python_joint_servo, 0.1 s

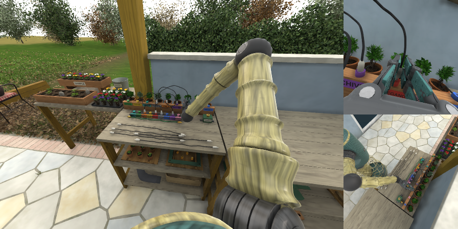R joints 139 45 -6 112 5 78 152, 757 -684 141, 73 -69 0, -69 -73 0, 12. Torso joints 570. Base. Head -36 35. Camera 123 -54 616, 66 -48 -57, -59 -81 0
arm.servo_j([2.422, 0.785, -0.109, 1.957, 0.087, 1.366, 2.645])
arm.gripper.move(0.012)
torso.move(0.570)
base.move(0.000, 0.000, 0.000)
head.move(-0.626, 0.610)

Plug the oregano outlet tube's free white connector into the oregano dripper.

arm.servo_j([2.415, 0.826, -0.084, 1.943, 0.066, 1.359, 2.610])
arm.gripper.move(0.000)
